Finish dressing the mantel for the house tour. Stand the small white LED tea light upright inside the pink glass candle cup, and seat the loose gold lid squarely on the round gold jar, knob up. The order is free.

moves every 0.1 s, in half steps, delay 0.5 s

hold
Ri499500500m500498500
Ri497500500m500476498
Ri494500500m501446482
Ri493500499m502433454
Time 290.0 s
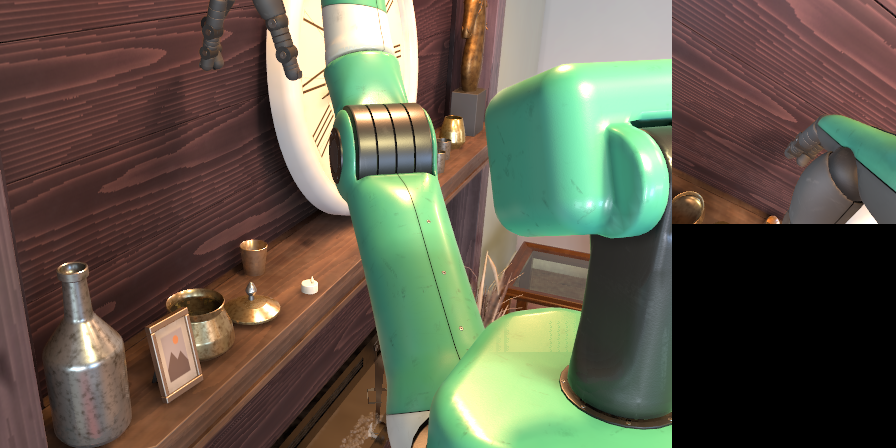C522 R469542502500600500414500551119t521486652i530630654m506630655

Rm502451448
Rm502478462
hold
Rm501498492
Ri499499500m500500494
R502508511502502503500t500506501i499494500
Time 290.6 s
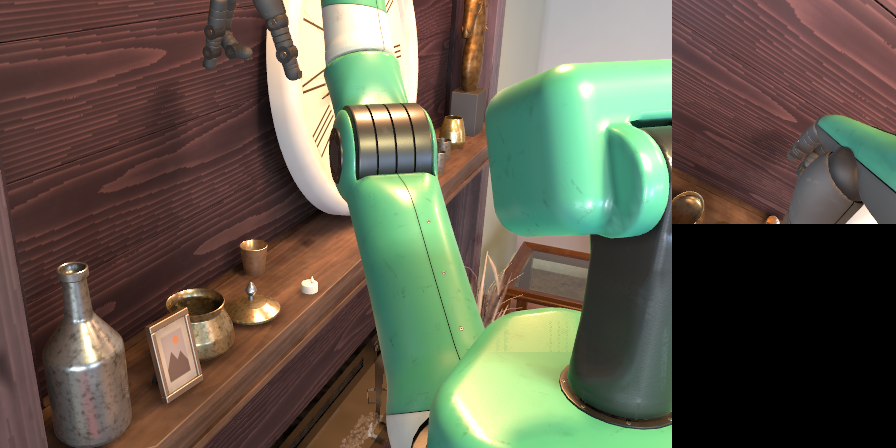C522 R469542502500600500414500551090t521486652i523627654m507566624

R507518529503506508500t500511501i500489500m500500498
R513538546504512514500t500513501i500491499
R517554556506514517500t500513500
R515574557504514521500t500512500i500494499
R512588545504514524500t500513500i500490500
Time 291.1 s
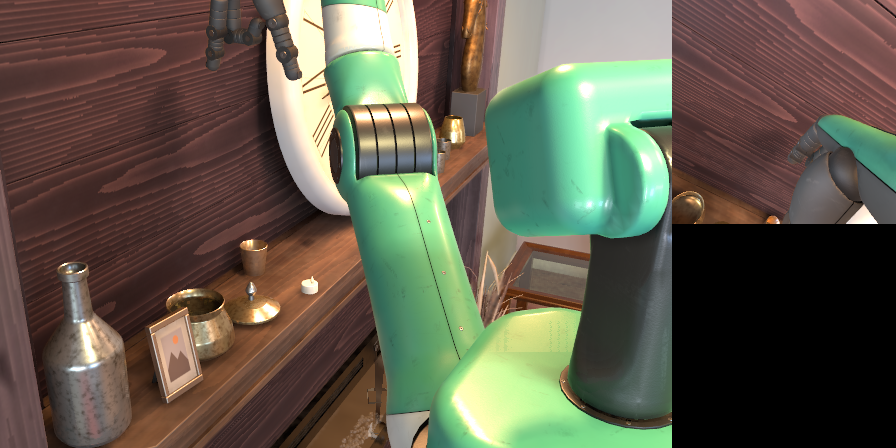C522 R469542502500600500414499551082t521486652i522623655m509554594

R507596526502512522500t500513500i500487500
R502600511499508520500t500511500i500488500
R500598493496506519500t500510500i500488500
R501598483496504519500t500509500i501488500
R502596473495504518500t500509500i501488500
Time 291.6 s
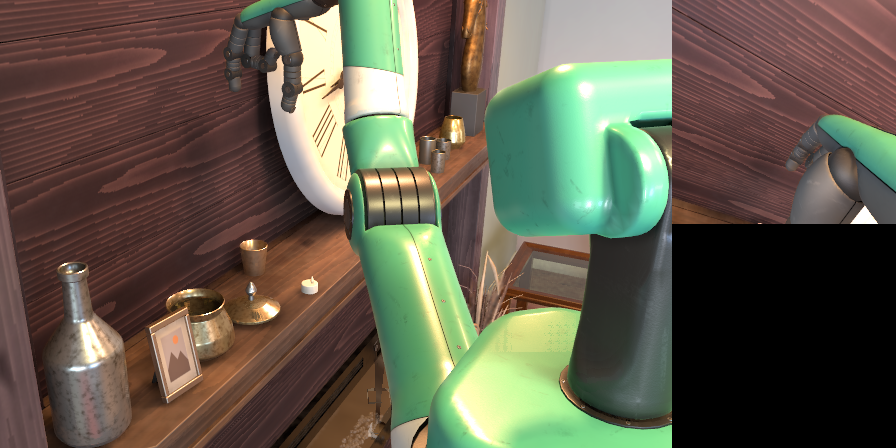C522 R472556515484599506422484560056t522506653i522609655m509554593

R502594466494504516500t500509500i501495500
R503590460494504516500t500509500i501496500
R506586458494504516500t500503499i500494499
R508574461494504513500t501514497i502481496m500500497
R509556466495504510500t500502500i500499500m500500501
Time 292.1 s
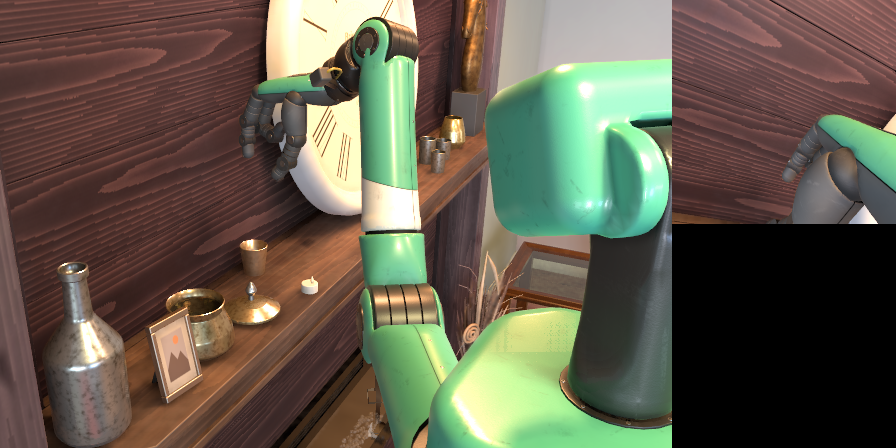C522 R472583515466594507431470566030t522522653i522589655m509554593

R505534478497502507500t501509499i501494499m500500499
R502512492t499496501i498510502m500500502
Ri499506501
Rt499495501
Rt500499501i500502501
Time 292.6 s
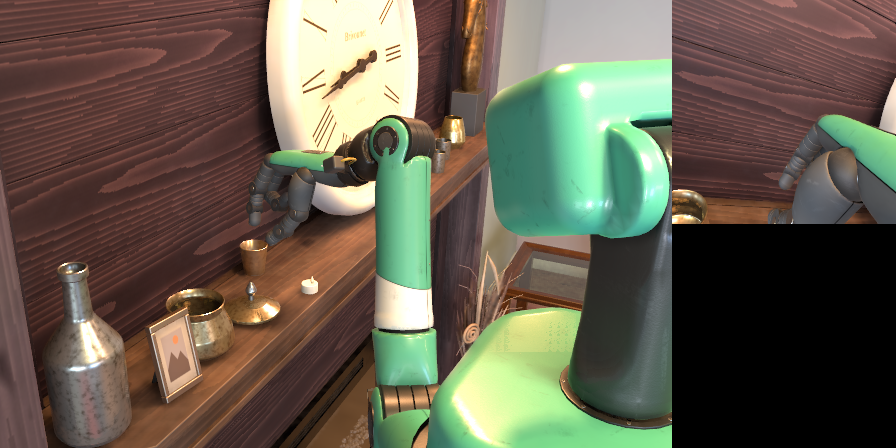C522 R473606504453588506439463571009t522535652i524574653m509554591

R497510502t500502500i500498500m500500499
R493528504t501507499i501494499m500500497
R488546508t500501500i500499500m499500500
R485560510m500500501
R485562510
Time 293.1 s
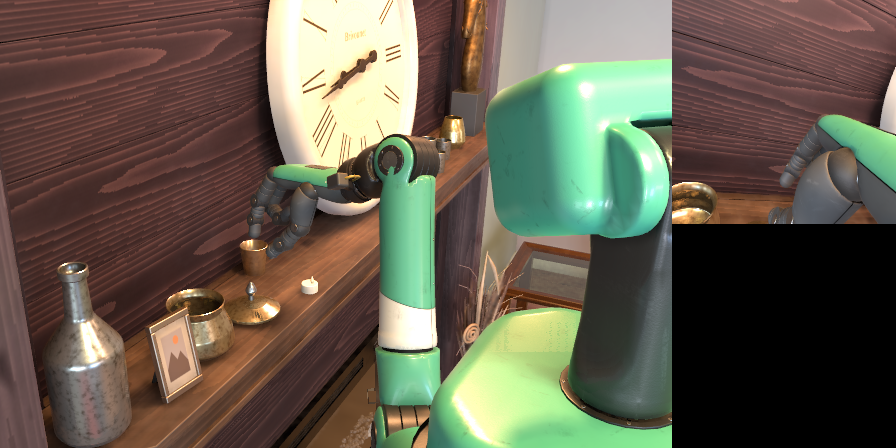C522 R473609502451587505441463571015t521533653i523582655m509554593

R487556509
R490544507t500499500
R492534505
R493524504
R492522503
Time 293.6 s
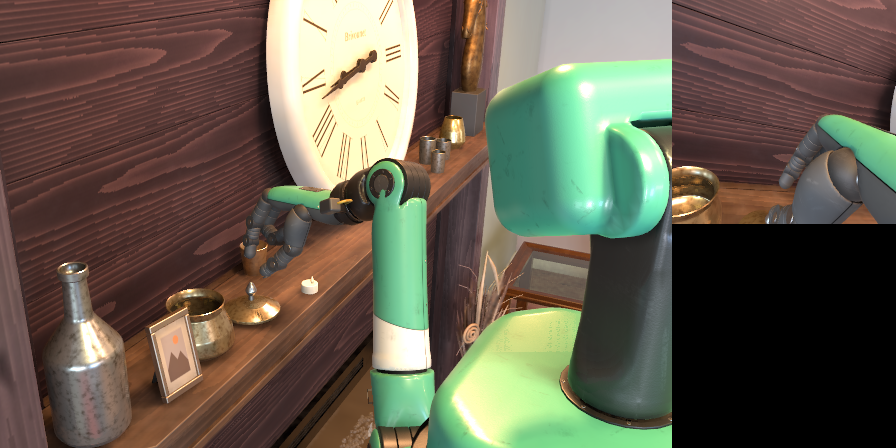C522 R471620504452587505440463571012t522536653i523581655m508554593

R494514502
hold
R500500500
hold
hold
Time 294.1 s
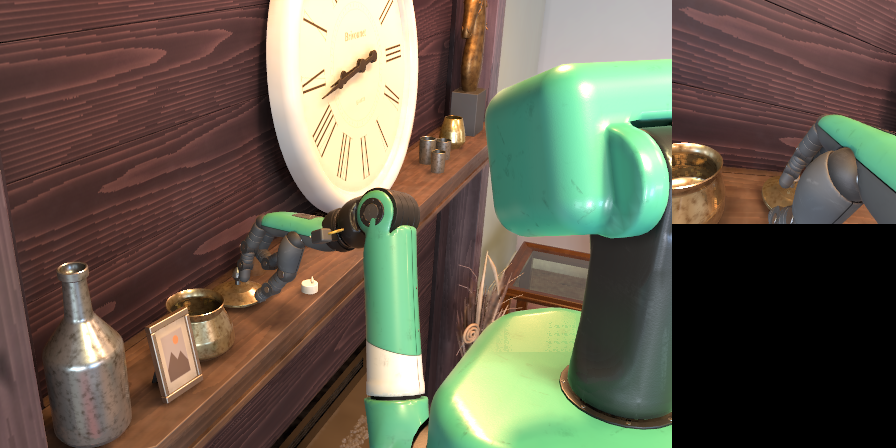C522 R468630506451587505440463571013t521534653i523581655m509554593

R497486507
R492466517
R483464532
R473478551
R473500551
R482520535
R490528521
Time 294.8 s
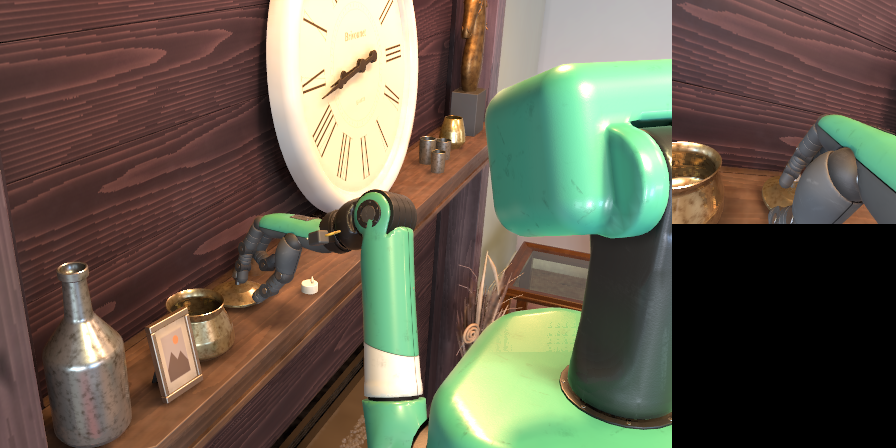C522 R467629507451587505440463571013t521534653i523581655m509554593

R493528514
R495520508
hold
hold
hold
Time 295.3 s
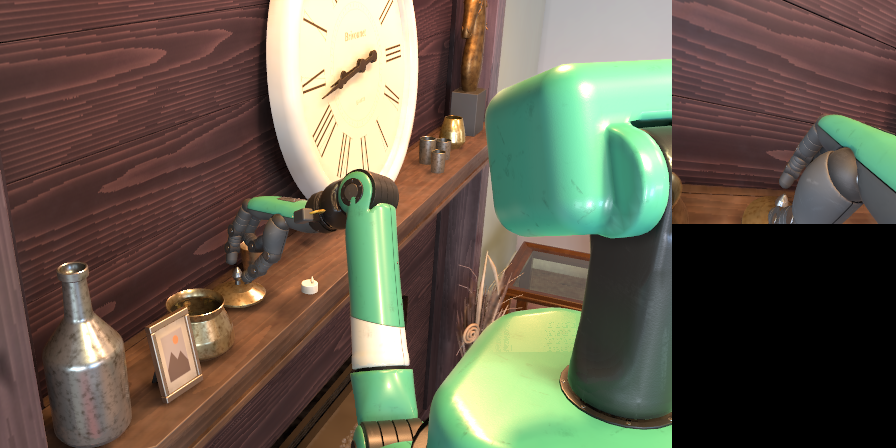C522 R461628518452587504440463571013t521534653i523581655m509554593

Ri500499500
Rt500505500i501495500
hold
Ri501494500
Rt500504500i500495500
Rt500504500i500495500
Rt500499500i500498500
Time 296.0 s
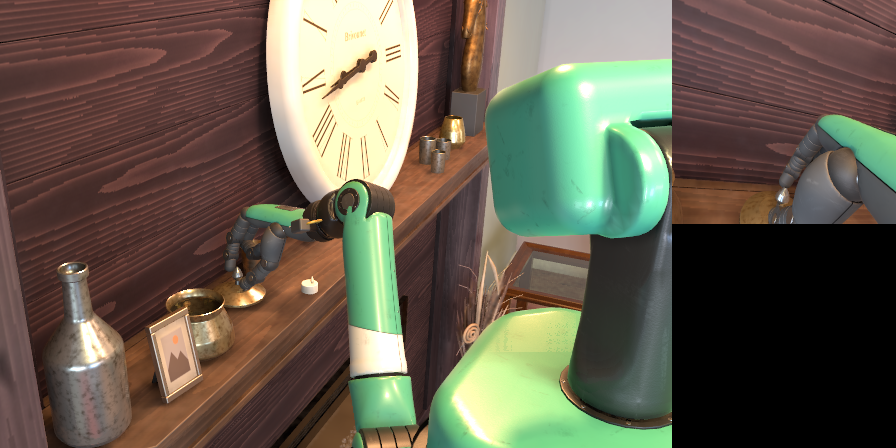C522 R461631519451587505440463571013t521534653i523581655m509554593

Rt500503499i501495498m500500499
Rt501508497i502490496m500499496
Rt501512496i502489496
Rt501511497m500500496
Rt501511497m500500496
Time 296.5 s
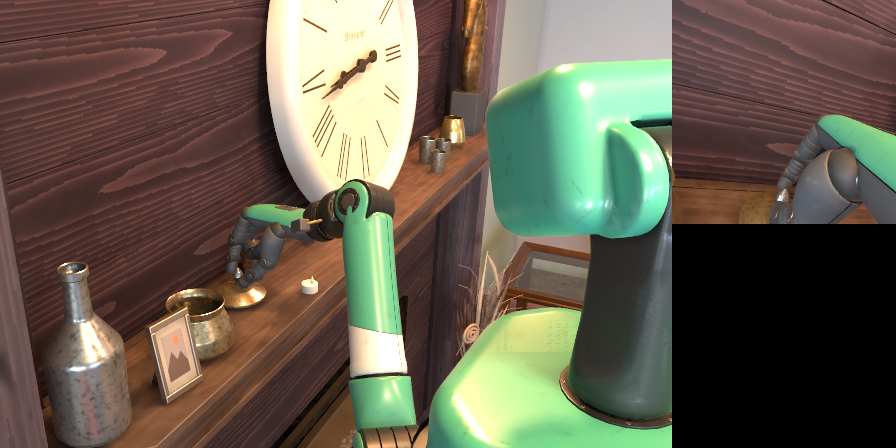C522 R461631519451587505441463571004t522540653i524575656m509554593

Rm500500496
Rm500500496
Rm500500496
hold
R499484498m500500496
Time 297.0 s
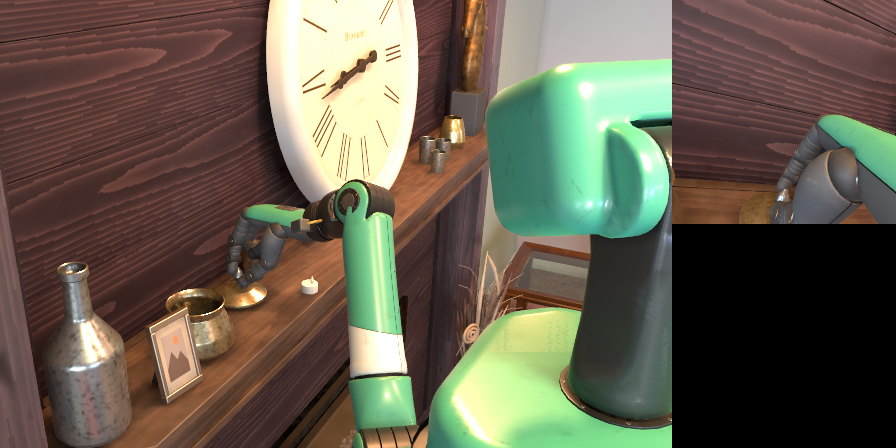C522 R461631519451587505440463571003t522540653i525573654m509554588

R500462496
R495440484
R490424470501500502500m500502498
R485422455
R483426444
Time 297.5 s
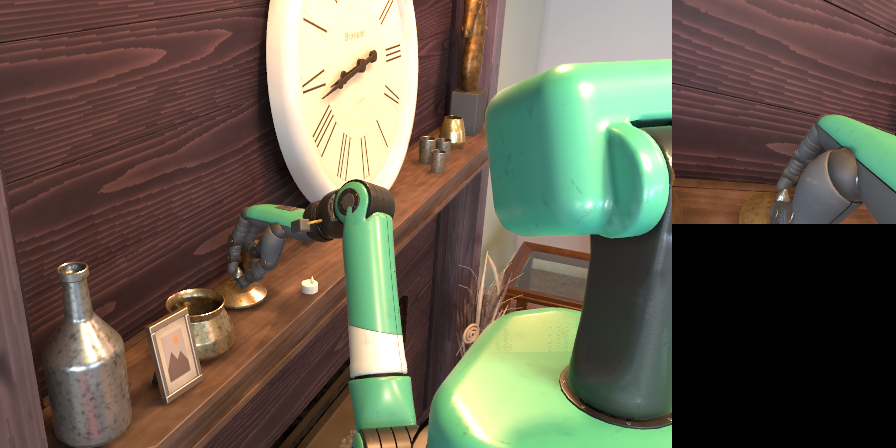C522 R461631519451587505440463571003t521540653i525573654m509554582

R480442432
R478458421
R477478417
R476494415
R478506421
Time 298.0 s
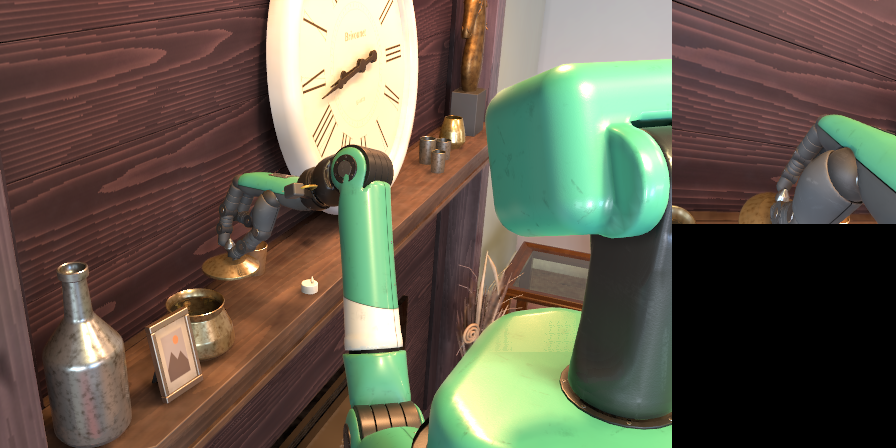C522 R458613511451587506441462571004t521540653i525573654m509556579

R484510434
R490516454
R494524475
R496520491
R499510498
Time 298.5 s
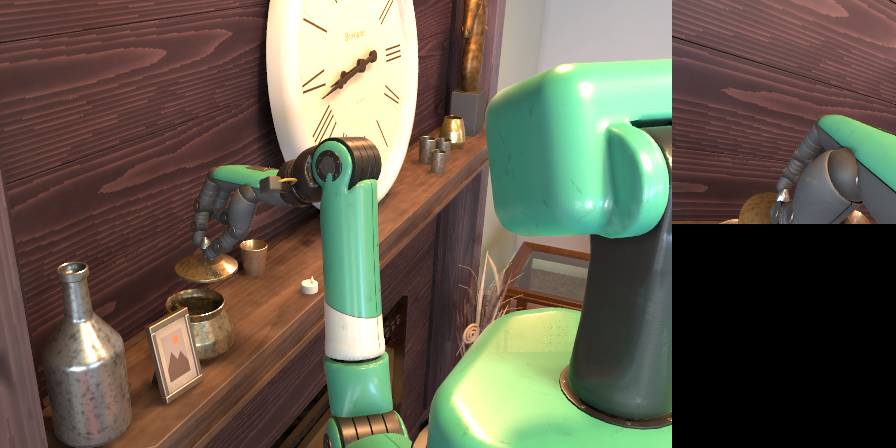C522 R452606489451587506441461571004t521540653i525573654m509556579

hold
R500500500499500498500
hold
R500498500
R500500500
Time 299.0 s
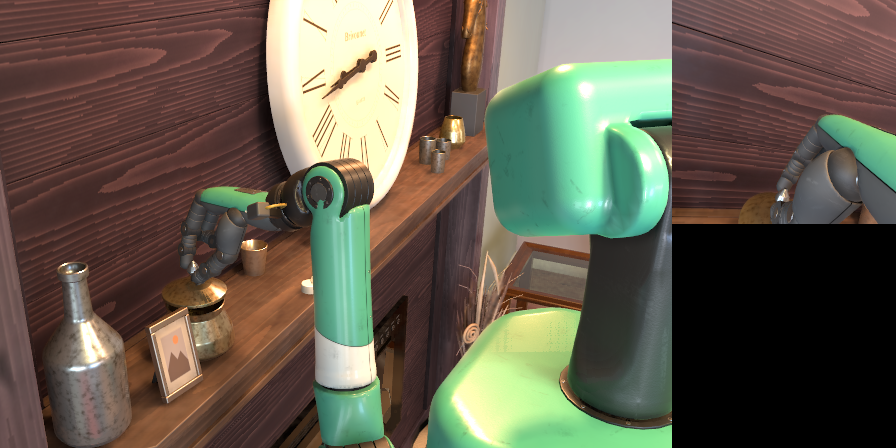C522 R450610481451587506441462571004t521540653i525573654m509556579

R500506500
R500510500
R500510500
R500510500
R500510500
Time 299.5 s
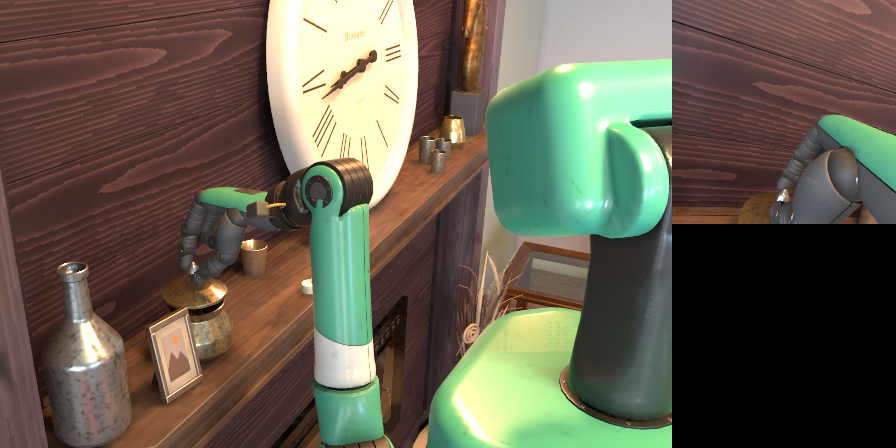C522 R450611481451587505441463571004t521540653i525573654m509556579

R500508500
hold
hold
Rt502508498i501493498
R502498499t500502500i500498500
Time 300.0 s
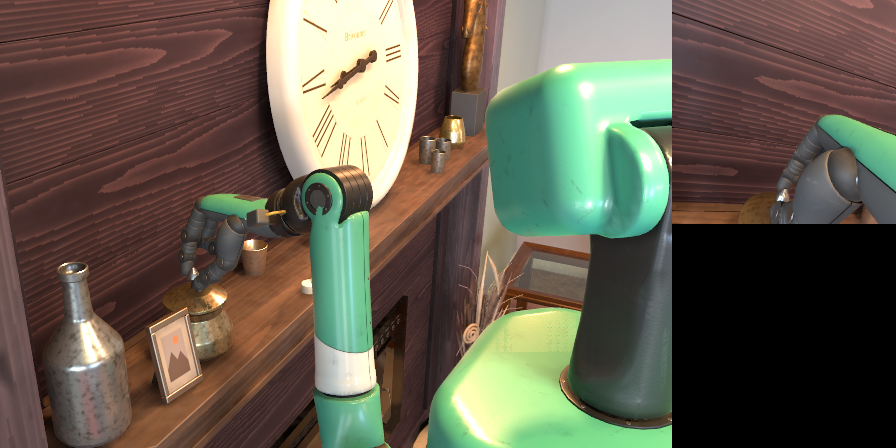C522 R450613481451587505441463571004t521540653i525573654m509556579

Rt500499500i500501500
Rt500499500i500501500
Rt500498500i500502500
Rt500498500i500502500
Rt500493500i499508500m500500502
Rt500494500m500499507
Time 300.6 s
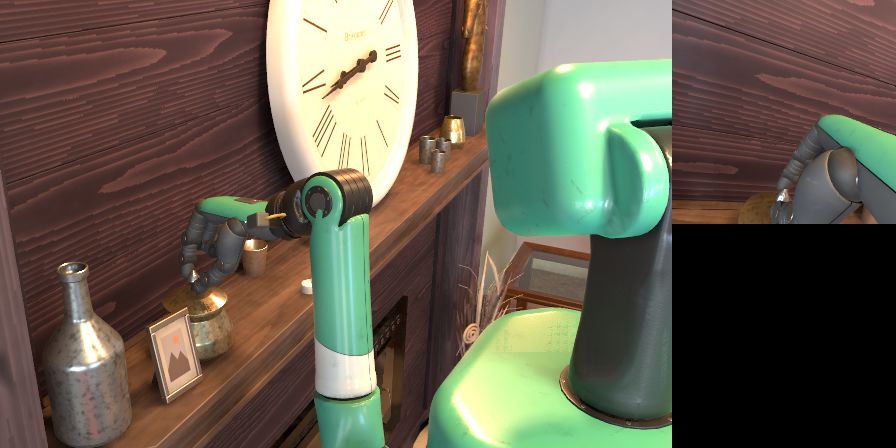C522 R450614481451587505441463571005t522540653i524573655m509556579

Rt500496500i498507500m500498509
Ri499503500m500498509
R502490499t500499500m500500507
R508470495m500499504
R523456502499500498500m500500503
R542458521497504495500m499501502
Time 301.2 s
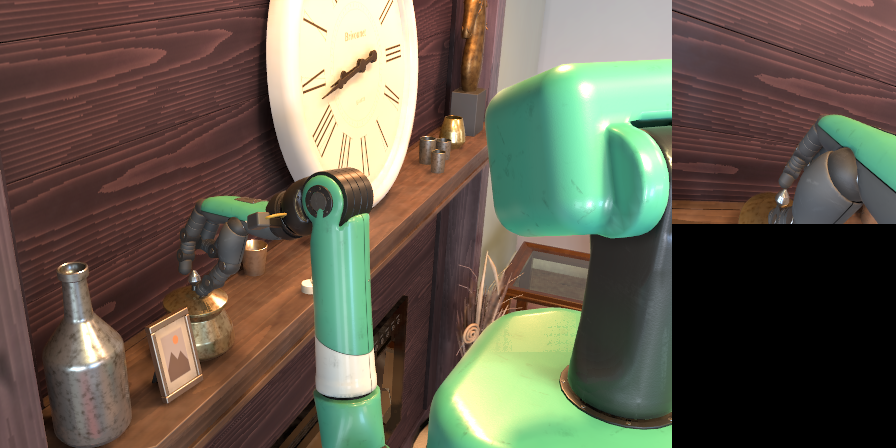C522 R450614481451587505441463571016t521533653i524582655m509555583

R557474544492506491500
R565498560491506489500
R566518569491506489500
R563530571491504489500
R560534571493504490500
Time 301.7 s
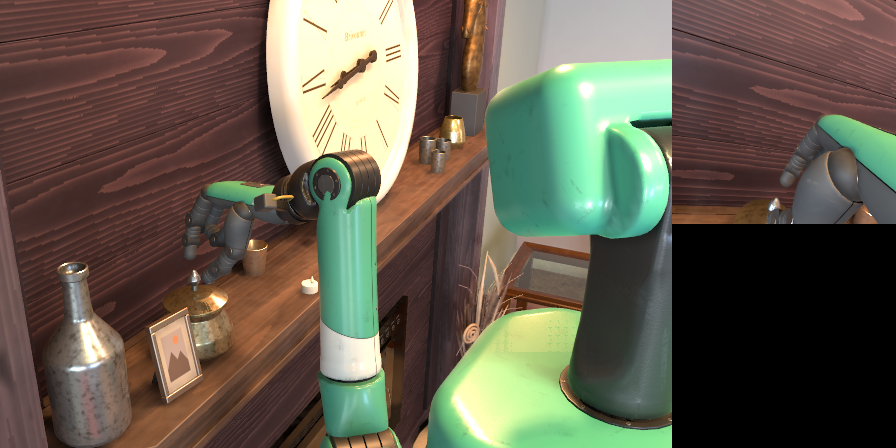C522 R454607481452588505440464572017t521532653i523584655m509553592

R560536571493506490500
R560540571492506491500
R557542570492506491500
R554540570493506490500
R554540570492506488500
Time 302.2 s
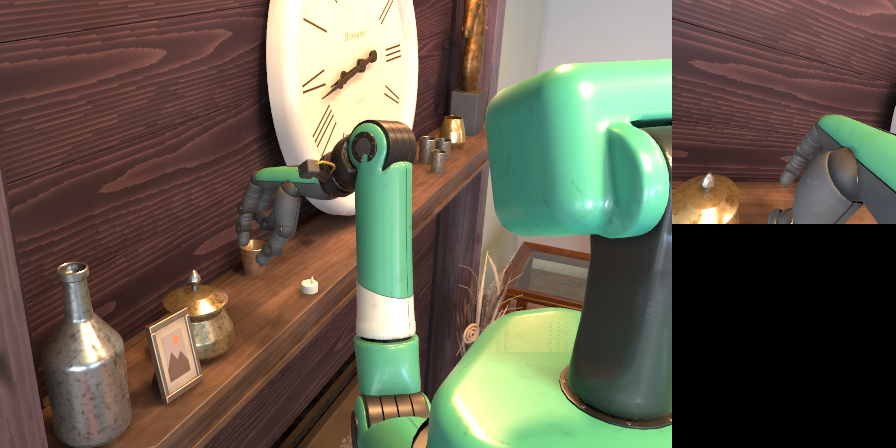C522 R471610498461592499441476577017t521532653i523584655m508555593

R550538563493506490500
R539532549495504492500
R523520533497504495500
R510508515
hold
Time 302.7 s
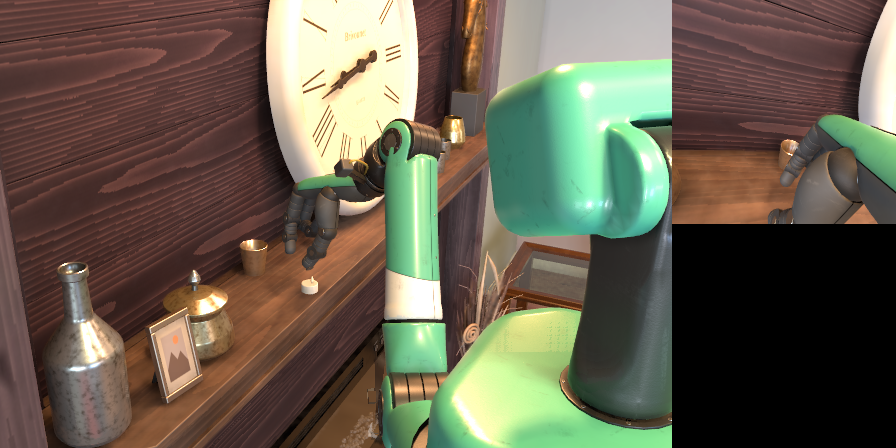C522 R488621517469595492443489582017t521532653i523584655m508555593

R499500498502500499500
hold
R493504500t500504500i500495500
R484514498
R479524497i500495500
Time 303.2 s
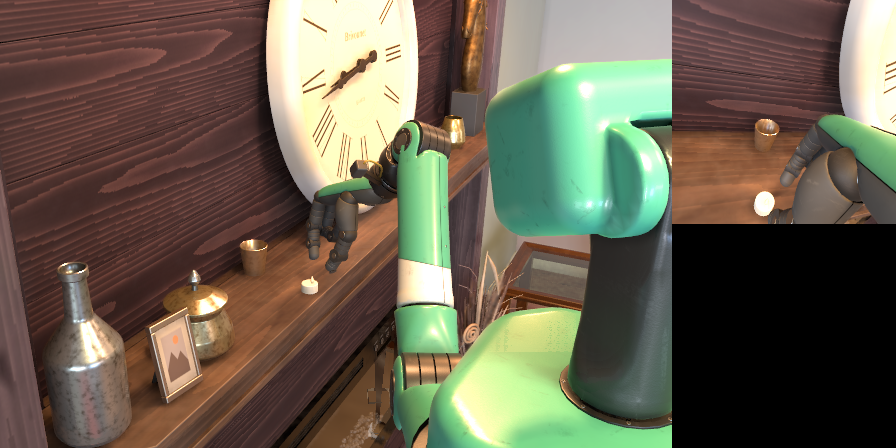C522 R496627527474596488445495583017t521532653i523584655m508555593

R482524498t500503500
R490522499i500496499m500500499
R494520499t500499500i500499500m501500500
R497516499t500501500i500498500
Rt501505499i501495499m500500498
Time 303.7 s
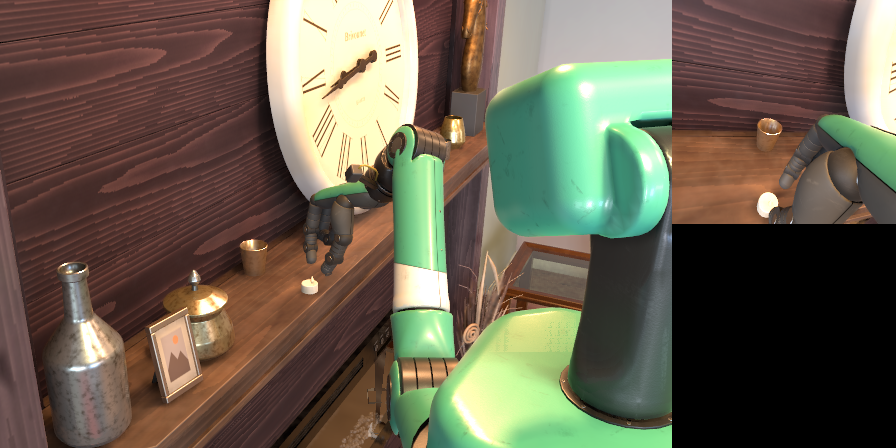C522 R493629527474596488445495583012t521535653i523580655m508555593

Rt500500501i500500499m499500500
Rt500500501i500503500m500500501
hold
Rt500505500i500499501
Rt500507500
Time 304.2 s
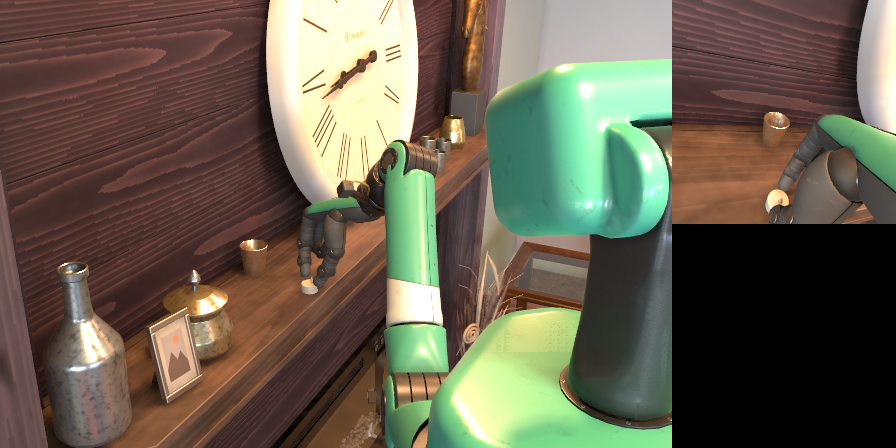C522 R491635526474596488445495583009t521537653i523577655m509555593

Ri500496500
Rt500506500i501495500
Rt500506500i501495500
Rt500506499i501495500
Rt500506499i500495500
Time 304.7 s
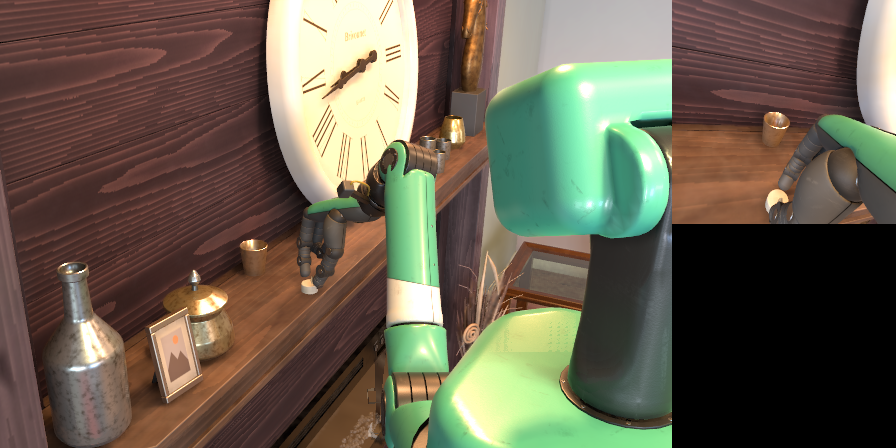C522 R491635526474596489445495583006t522540654i524577655m509555593

Ri500495500
Rt500500499i500499500
Rt500502499i501497498m500500497
Rm500499496
Rt500505499i500496499
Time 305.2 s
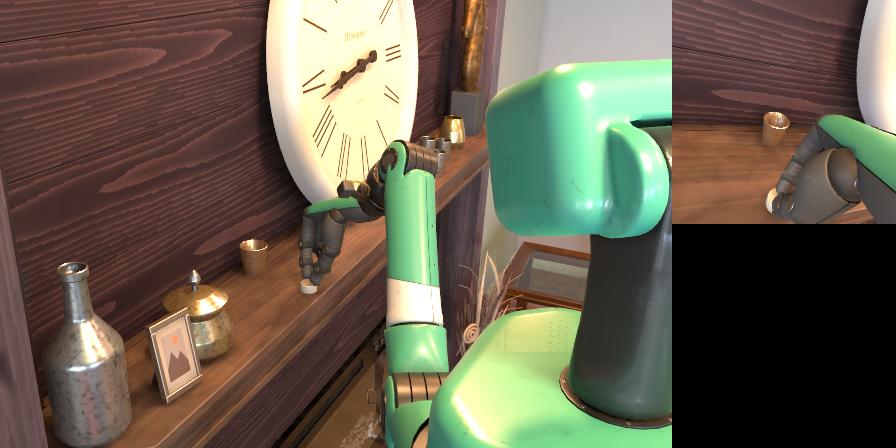C522 R491635526474596489445495583000t522549653i525570655m509555593

Rm500500496
R500498500m500500496
R500496500
R500492500t501504499m500500498
R500486500
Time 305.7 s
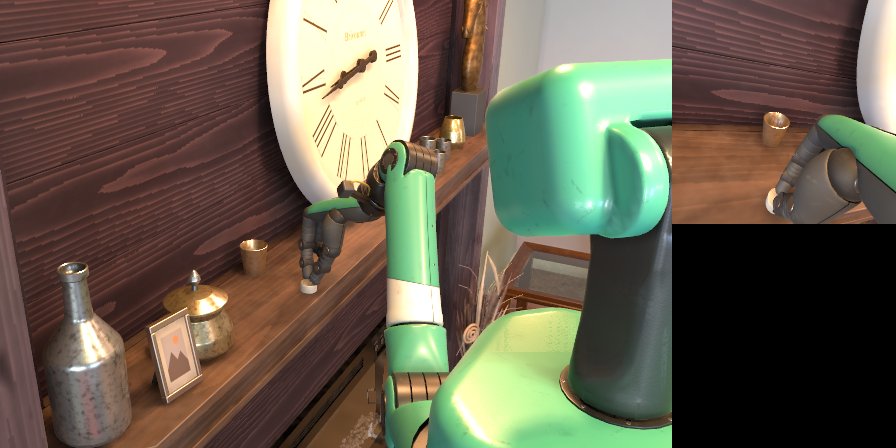C522 R491635526474596488445495583000t521549653i525568654m509554590

R500480500m500501499
R498476501
R496480500
hold
hold
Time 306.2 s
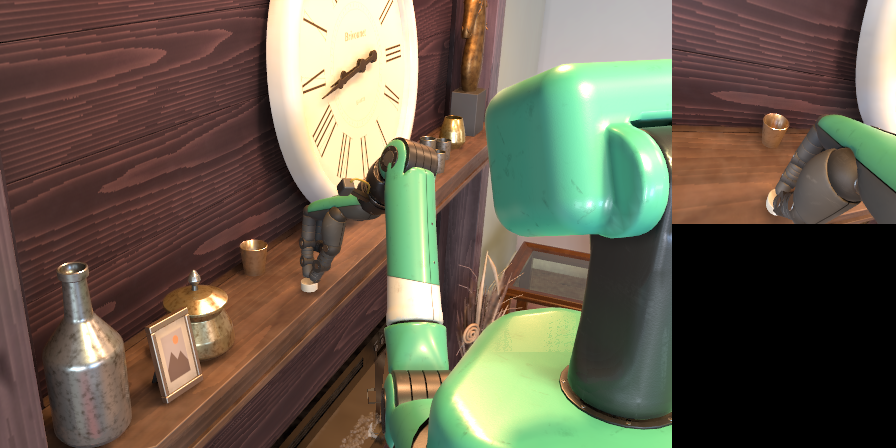C522 R491633526474596489445495583000t521550653i524568655m509554586

hold
R487486506501508497500
R472470511501516497500
R456458517501522497500
R453456519500528496500
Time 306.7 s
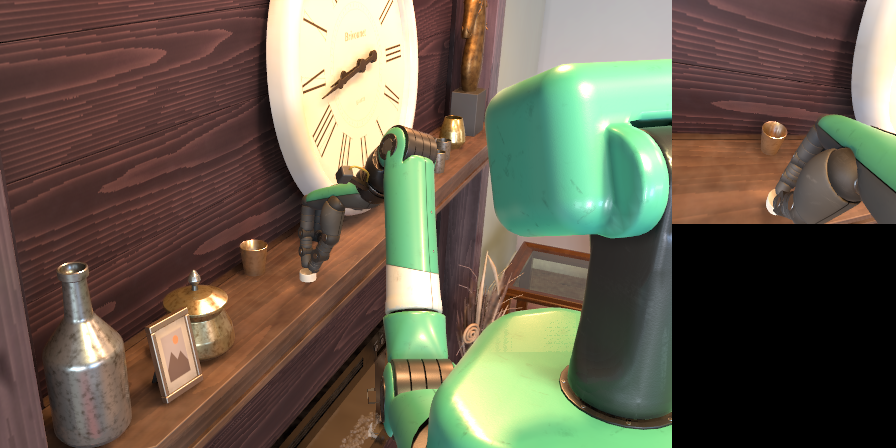C522 R491629526474596488445495583000t521550653i524568655m509555585

R453458519501530494500
R459466517502532496500
R463480519502532496500
R463490524501532494500
R455502534501532494500
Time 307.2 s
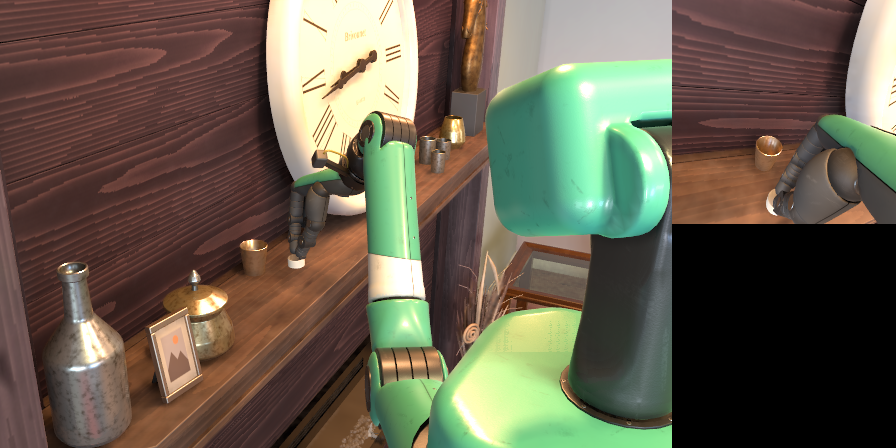C522 R484623530474596492456496590000t521550653i524568655m509555585

R451506541501530494500
R454508539500524496500
R463508531500518496500
R480504517
hold
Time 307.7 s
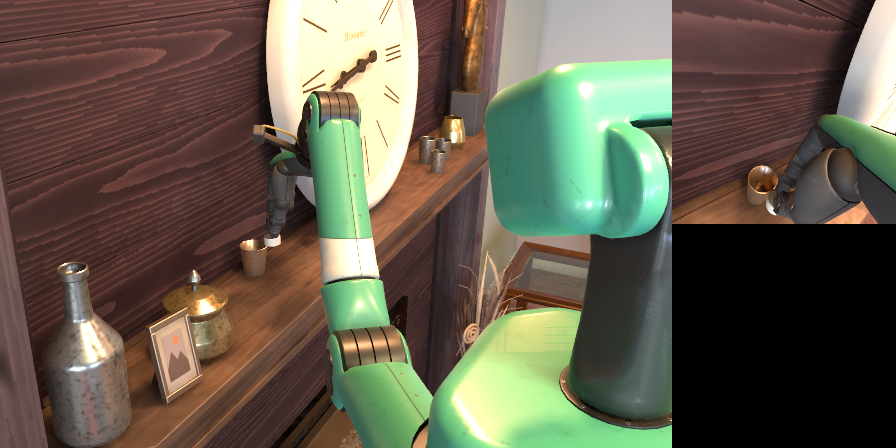C522 R473617536477597499485498599000t521550653i524568655m509555585

R501500502
hold
R500504500
R502518499
R502532499
